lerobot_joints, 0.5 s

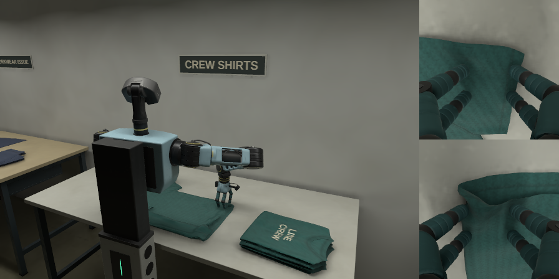R joints 77 57 -108 107 73 -65 -120, 417 -248 26, 0 0 -100, -100 9 0, 45, tips 18 -31 131, 19 31 131, -19 31 131, -19 -31 131. L joints 78 27 -105 62 -90 66 7, 562 195 26, 0 0 -100, 87 -49 0, 44, tips 18 30 131, 19 -30 131, -19 -30 131, -19 30 131. Torso joints 742. Base. Camera -981 -782 865, 87 39 -30, 40 -92 -2
{"right_j1.pos": 77.4, "right_j2.pos": 57.5, "right_j3.pos": -108.5, "right_j4.pos": 107.3, "right_j5.pos": 73.3, "right_j6.pos": -64.7, "right_j7.pos": -119.9, "right_grip.pos": 40, "right_thumb_x.pos": 18.2, "right_thumb_y.pos": -30.7, "right_thumb_z.pos": 131.1, "right_index_x.pos": 18.6, "right_index_y.pos": 30.6, "right_index_z.pos": 130.6, "right_middle_x.pos": -18.6, "right_middle_y.pos": 30.6, "right_middle_z.pos": 130.8, "right_ring_x.pos": -18.6, "right_ring_y.pos": -30.5, "right_ring_z.pos": 130.8, "left_j1.pos": 77.8, "left_j2.pos": 27.3, "left_j3.pos": -105.4, "left_j4.pos": 62.4, "left_j5.pos": -90.4, "left_j6.pos": 66.5, "left_j7.pos": 7.4, "left_grip.pos": 40, "left_thumb_x.pos": 18.5, "left_thumb_y.pos": 30.2, "left_thumb_z.pos": 131.2, "left_index_x.pos": 18.6, "left_index_y.pos": -30.3, "left_index_z.pos": 130.6, "left_middle_x.pos": -18.6, "left_middle_y.pos": -30.3, "left_middle_z.pos": 130.8, "left_ring_x.pos": -18.6, "left_ring_y.pos": 30.0, "left_ring_z.pos": 131.1, "t1.pos": 742.2, "forward.pos": 0.0, "left.pos": 0.0, "turn_left.pos": 0.0}

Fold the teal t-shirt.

{"right_j1.pos": 76.7, "right_j2.pos": 57.0, "right_j3.pos": -108.7, "right_j4.pos": 106.7, "right_j5.pos": 72.6, "right_j6.pos": -63.9, "right_j7.pos": -119.7, "right_grip.pos": 41, "right_thumb_x.pos": 18.1, "right_thumb_y.pos": -30.7, "right_thumb_z.pos": 131.1, "right_index_x.pos": 18.6, "right_index_y.pos": 30.6, "right_index_z.pos": 130.5, "right_middle_x.pos": -18.6, "right_middle_y.pos": 30.3, "right_middle_z.pos": 130.8, "right_ring_x.pos": -18.6, "right_ring_y.pos": -30.2, "right_ring_z.pos": 130.8, "left_j1.pos": 77.2, "left_j2.pos": 26.8, "left_j3.pos": -105.5, "left_j4.pos": 61.4, "left_j5.pos": -90.6, "left_j6.pos": 65.8, "left_j7.pos": 7.1, "left_grip.pos": 39, "left_thumb_x.pos": 18.5, "left_thumb_y.pos": 30.8, "left_thumb_z.pos": 131.2, "left_index_x.pos": 18.6, "left_index_y.pos": -30.3, "left_index_z.pos": 130.5, "left_middle_x.pos": -18.6, "left_middle_y.pos": -30.0, "left_middle_z.pos": 130.8, "left_ring_x.pos": -18.6, "left_ring_y.pos": 29.8, "left_ring_z.pos": 131.1, "t1.pos": 742.2, "forward.pos": -0.1, "left.pos": 0.1, "turn_left.pos": 0.0}
